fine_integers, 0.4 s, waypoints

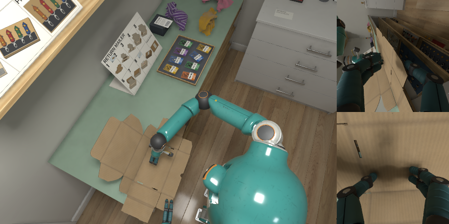R 460 -47 870, 11 3 -99, -6 100 3, 69, tips 0 -44 145, 12 43 146, -12 43 147. L 295 162 869, 33 -87 -36, -1 38 -93, 50, tips 0 34 146, 12 -33 147, -12 -33 147. Base. Camera 218 178 2032, 23 -37 -90, -90 -43 -5
46024,-4730,86997,-945,30285,439,6936,0,-4373,14515,1152,4280,14630,-1152,4267,14670,29488,16228,86875,-2831,23745,-15905,5000,0,3394,14582,1152,-3291,14685,-1151,-3341,14711,0,0,0

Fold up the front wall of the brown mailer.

45969,-4753,86409,-943,30262,449,6984,0,-4384,14539,1152,4242,14629,-1151,4221,14671,29856,9253,87220,-2937,23869,-15897,5030,0,3358,14589,1152,-3366,14690,-1152,-3357,14717,1,-12,2
